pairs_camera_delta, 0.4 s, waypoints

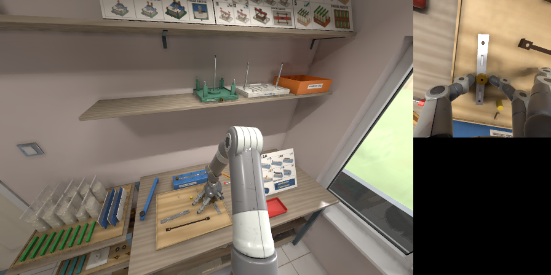R 41 425 930, 1 85 52, -88 25 -40, 31, tips 0 -29 176, 30 119 162, 0 26 178, -30 125 157. Base. Camera 886, 0 -85 -53

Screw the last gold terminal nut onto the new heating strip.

position x=+0 y=+0 z=+0 grip=-25 thumb thumb_x=+0 thumb_y=+8 thumb_z=+0 index index_x=+0 index_y=+6 index_z=-6 middle middle_x=+0 middle_y=-8 middle_z=+0 ring ring_x=+0 ring_y=+0 ring_z=+0 | base forward=+0 left=+0 turn_left=+0.0
